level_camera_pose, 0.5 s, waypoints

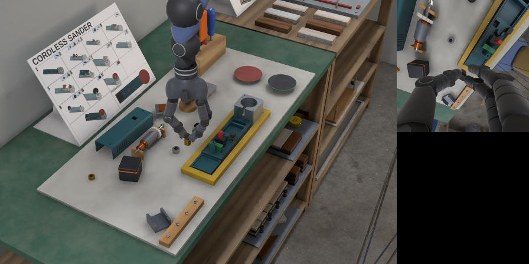R -34 1016 1248, 1 100 -10, 100 -2 -7, 9, tips 0 -14 177, 15 20 178, -15 13 179. Base. Camera 1158, 0 63 77, 100 0 0
R492754562501600490600498493009t500500500i500500500m500500500 B500500500

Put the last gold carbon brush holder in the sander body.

R510756586506598480600494502000t500506498m500489496
